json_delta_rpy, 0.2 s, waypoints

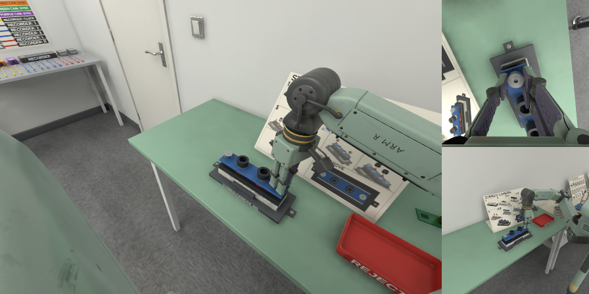R 561 124 98, 0 0 -100, -93 37 0, 24. Base. Camera 222 54 476, 59 49 -64, 63 -77 0

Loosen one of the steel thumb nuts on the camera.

{"arm": {"position": {"x": -0.7, "y": 0.8, "z": 0.0}, "rotation": {"roll": 0.0, "pitch": 0.0, "yaw": -25.0}, "grip": 0.33}, "base": {"forward": -0.1, "left": -0.1, "turn_left": 0.0}}
